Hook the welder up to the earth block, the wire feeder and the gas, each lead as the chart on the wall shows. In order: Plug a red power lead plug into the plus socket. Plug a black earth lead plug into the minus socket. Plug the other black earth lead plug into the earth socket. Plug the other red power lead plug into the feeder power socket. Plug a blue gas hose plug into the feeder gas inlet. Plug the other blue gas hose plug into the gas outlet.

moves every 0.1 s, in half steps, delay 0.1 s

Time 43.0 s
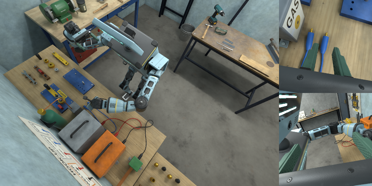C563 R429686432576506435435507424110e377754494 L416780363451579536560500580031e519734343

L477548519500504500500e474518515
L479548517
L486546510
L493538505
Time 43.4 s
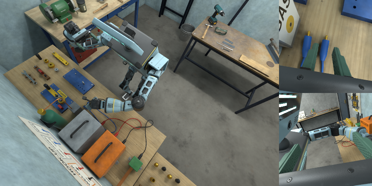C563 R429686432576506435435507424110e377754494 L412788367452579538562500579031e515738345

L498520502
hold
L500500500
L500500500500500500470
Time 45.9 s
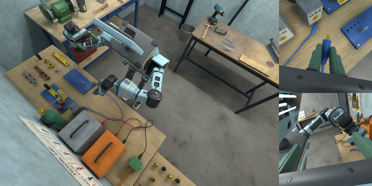C563 R429686432576506435435507424110e377754494 L434746371439579497495500600017e538703341

L534500501500464500500e511472508
L535500499500462500500
L533502498500462498500
L531504496502464498500
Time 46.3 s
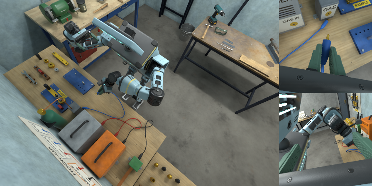C563 R429686432576506435435507424110e377754494 L442746371442579480468500595017e540698342

L525510491502464500500
L523520483500464500500
L512536469500464500500
L500552458500466500500e474514500
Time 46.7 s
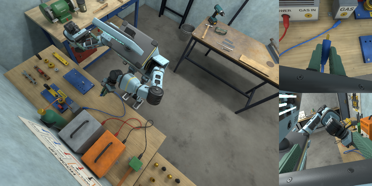C563 R429686432576506435435507424110e377754494 L447751367451580465441500581017e538697343

L486566443500470498500e470522498
L475572436500478500500
L469576435500484500500
L467576435498486500500
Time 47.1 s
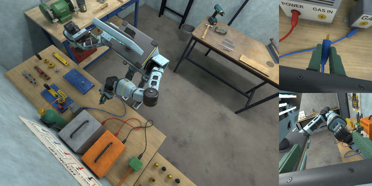C563 R429686432576506435435507424110e377754494 L443764356458580457428500570017e533701342

L464572438498488500500
L467566447500492500500e472536500
L474554458500496502500
L480540469
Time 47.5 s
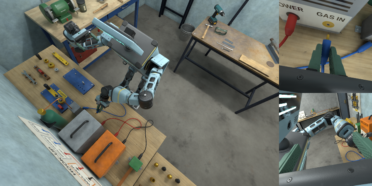C563 R429686432576506435435507424110e377754494 L436779343462580454423500564017e526711342

L490522484500500500500
hold
hold
hold
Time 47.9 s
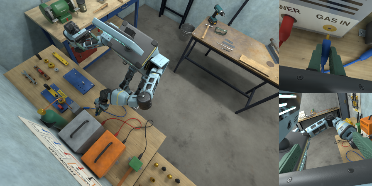C563 R429686432576506435435507424110e377754494 L434783341462580454423500563017e524715342

hold
L493502493
L486506486
L488504486
L491502489
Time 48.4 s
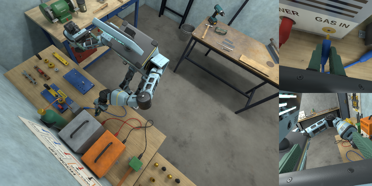C563 R429686432576506435435507424110e377754494 L432783339462580454423500563017e523716342

L493500493
L495500493
L491500489
L484500482
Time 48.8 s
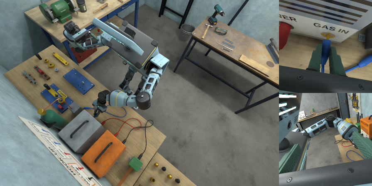C563 R429686432576506435435507424110e377754494 L431784337462580454423500563017e523716342

L474498470
L469498461
L471498464
hold
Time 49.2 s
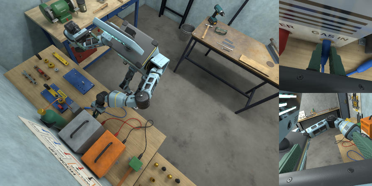C563 R430686432576506435435507424110e377754494 L429784335464582456423500563017e520717343

hold
hold
L486496482
L493496493e504496499
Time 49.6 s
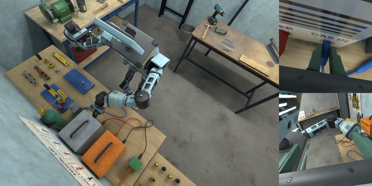C563 R430686432576506435435507424110e377754494 L428784334464582456423500564017e520717343

L498496500e506490499
L502498502
L501496504
hold
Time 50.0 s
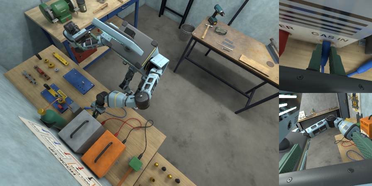C563 R429686431576506435435507424110e377754494 L428784334462580454423500564017e521716342

hold
L500496502498500502517
L500492502
L509474511500504500500
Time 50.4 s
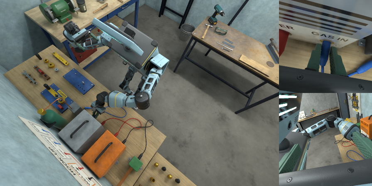C563 R429686431576506435435507424110e377754494 L428784334462580454423500563027e521716343

L515454520500508500500
L510444530500518500500
L499452536500528500500
L487472535498534500500
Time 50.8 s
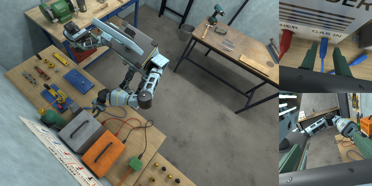C563 R429686432576506435435507424110e377754494 L430775338458580456427500569034e525712342

L478492527498536500497e508492499
L474500525500538500500
L474500525500538502500
L474502525500536500500
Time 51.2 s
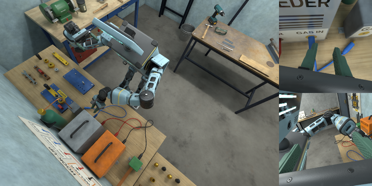C563 R429686432576506435435507424110e377754494 L427772345448579468448500585034e527710342

L474500525500536500500
L472500526500536500500
L474504527500536500500
L472510526500536502500
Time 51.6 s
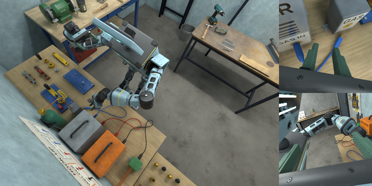C563 R429686432576506435435507424110e377754494 L421772350441579483473501596031e527712341

L470520526500534502500e481516503
L475534523500528500500
L479540519500518500500
L490528511500508500500
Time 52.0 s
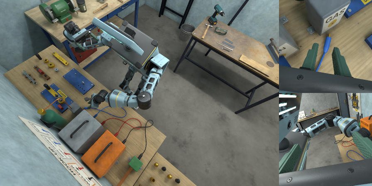C563 R429686432576506435435507424110e377754494 L415776356438578498497501600031e523716342

hold
L500500500
hold
L498504500
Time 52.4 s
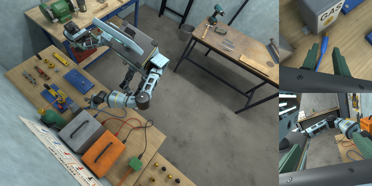C563 R429686432576506435435507424110e377754494 L414779357438578500501500600031e522718342

L488518500502502502500
L476534501501502506500
L470548500499500506500
L472552500499500506500
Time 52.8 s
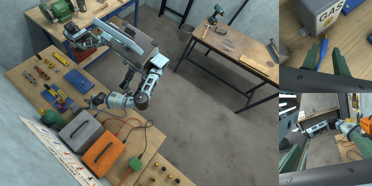C563 R429686432576506435435507424110e377754494 L410784358436577501501500600031e520721343

L480548501
L490538499e485520506
L496522499
hold
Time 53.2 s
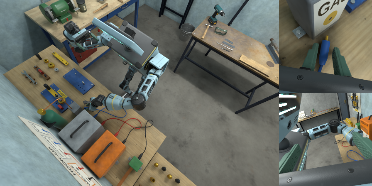C563 R429686432576506435435507424110e377754494 L407794358434575501501500600031e515728344

hold
L500500500500500500470
hold
hold
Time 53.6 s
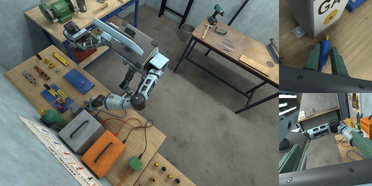C563 R429686432576506435435507424110e377754494 L406794358434575501501500600017e515728344

hold
hold
hold
L510476514500494500500
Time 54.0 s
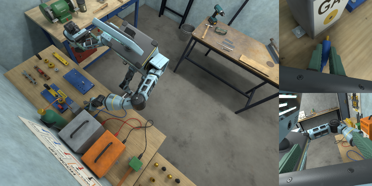C563 R429686432576506435435507424110e377754494 L407794358434575501501500600016e515728344

L520450529500486500500
L526430542500478500500
L528432546500470498500
L517450537500464498500e489466509
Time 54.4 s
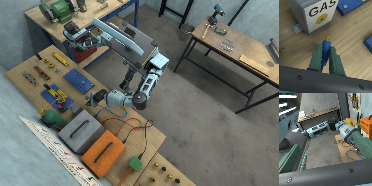C563 R429686432576506435435507424110e377754494 L412781365435576491486500599015e518721344

L504472527500462498500e471478516
L497490520502462498500e465490519
L494498513502462500500e460494523
L490500511500462500500e456500526
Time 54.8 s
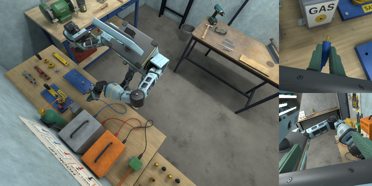C563 R429686432576506435435507424110e377754494 L412778370441577474459499591016e510718348

L490502511500462498500e453500530
L488500511500462498500
L487500504500462498500
L479504493502464500500
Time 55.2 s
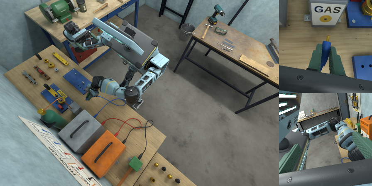C563 R429686432576506435435507424110e377754494 L410778372452578459435500576016e500718355

L470506482502466500500
L469520476500476500500
L473530474
L486522482
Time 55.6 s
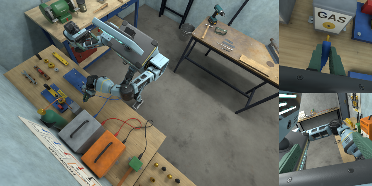C563 R429686432576506435435507424110e377754494 L403782367460578452423500564016e493722360

L497508494500500500500
L500500500
hold
L498500500
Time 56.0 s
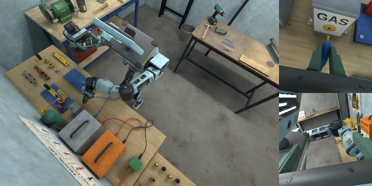C563 R429686432576506435435507424110e377754494 L403783366460578452423500564016e493723361

L495502495507498495500
L491502491516498488500
L492502487518498486500
L492502487516500488500
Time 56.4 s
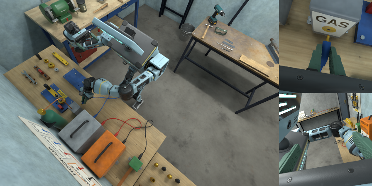C563 R429686432576506435435507424110e377754494 L402784365465583457422500563016e492724361

L493502491509500491500
L493500493
L495500493
L495500491
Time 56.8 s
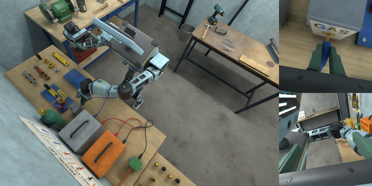C563 R429686432576506435435507424110e377754494 L400784363470587462422500563016e490725363

L490500486
L484500482
L476498470
L469498459
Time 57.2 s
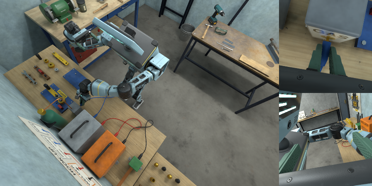C563 R430686432576506435435507424110e377754494 L398784360471588463422501563016e489726366

L473498462
hold
hold
hold
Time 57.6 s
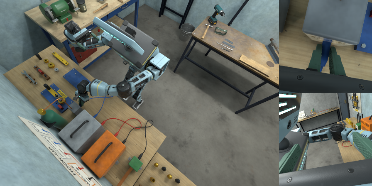C563 R430686432576506435435507424110e377754494 L397784359473589464422501563016e487726367

L487498480
L493500489
L499498496
L502498500
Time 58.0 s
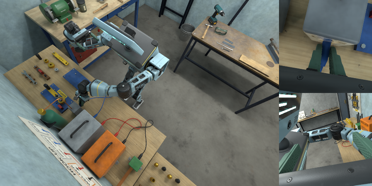C563 R429686432576506435435507424110e377754494 L397784359471588463422501563016e488726366

hold
hold
L500498500500500502517
L500494500
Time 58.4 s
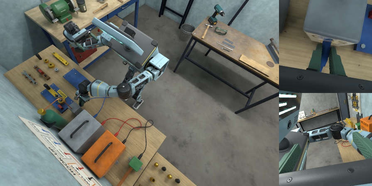C563 R429686432576506435435507424110e377754494 L397784359469587462422500563023e489726364

L505474505
L510452514498498500512
L517434523
L522426529500500500524e513450492
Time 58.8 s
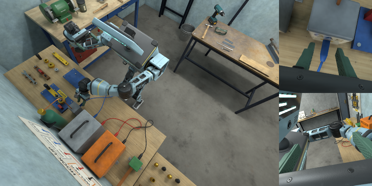C563 R429686432576506435435507424110e377754494 L399777361469587461422500563045e490723364

L528422534e515446492
L529428538502500498521e513452496
L528440534
L522454527
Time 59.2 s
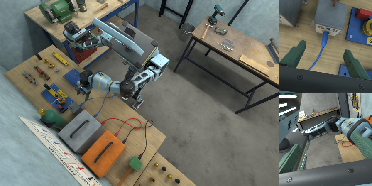C563 R429686432576506435435507424110e377754494 L405760369469587462422500563080e494710362

L512476516500500500500
hold
hold
hold
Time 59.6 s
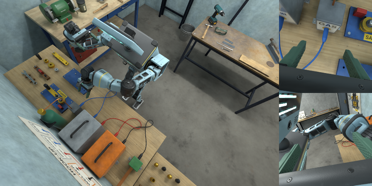C563 R429686432576506435435507424110e377754494 L407756371469587462422500563080e495708362

hold
hold
hold
hold
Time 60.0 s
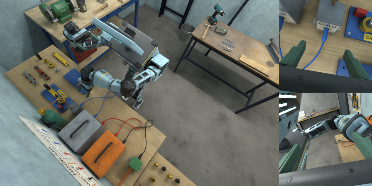C563 R429686432576506435435507424110e377754494 L407757371469587462422500563080e495708362

hold
hold
hold
hold
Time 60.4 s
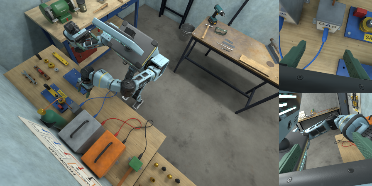C563 R429686432576506435435507424110e377754494 L407757371469587462422500563080e495708362

done
